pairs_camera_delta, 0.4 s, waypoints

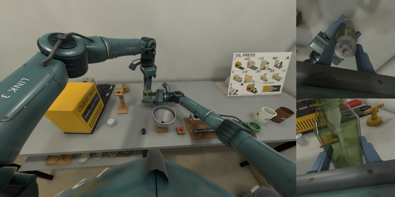R -21 -6 643, -97 0 24, 17 -67 72, 57. L -4 -79 573, 0 74 67, -38 -62 68, 41. Base. Head 3 43. Camera 492, 0 -74 -68

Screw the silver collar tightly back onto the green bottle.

R: position x=+1 y=+8 z=+6 rotation rx=-0.1 ry=+0.4 rz=-0.5 grip=-10 | L: position x=+0 y=+0 z=+1 rotation rx=-0.5 ry=+26.1 rz=+24.0 grip=-10 | base forward=+0 left=+0 turn_left=+0.0
